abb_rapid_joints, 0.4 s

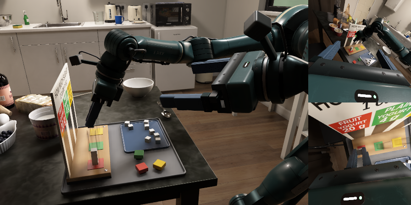R joints 79 6 -62 52 -130 83 34, 683 -62 164, 44 4 -90, 10 -100 0, 15. L joints 34 35 -14 133 -128 66 24, 481 116 316, 74 -63 -22, -60 -78 20, 110. Torso joints 309. Base. Camera 572 501 454, -9 -91 -40, -99 10 -2
T_ROB_R: MoveAbsJ [79.3,6.3,-61.5,52.3,-130.4,82.5,33.7], vmax, fine, tool0;
T_ROB_R: g_MoveTo 15.4;
T_ROB_L: MoveAbsJ [34.3,35.0,-14.0,133.3,-128.1,66.1,24.5], vmax, fine, tool0;
T_ROB_L: g_MoveTo 110.0;
Set_torso [309.3];
Set_base [0.0,0.0,0.0];

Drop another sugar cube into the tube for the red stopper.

T_ROB_R: MoveAbsJ [79.2,6.0,-61.6,51.5,-130.4,81.6,33.0], vmax, fine, tool0;
T_ROB_R: g_MoveTo 13.4;
T_ROB_L: MoveAbsJ [34.3,35.0,-14.0,133.3,-128.0,66.1,24.4], vmax, fine, tool0;
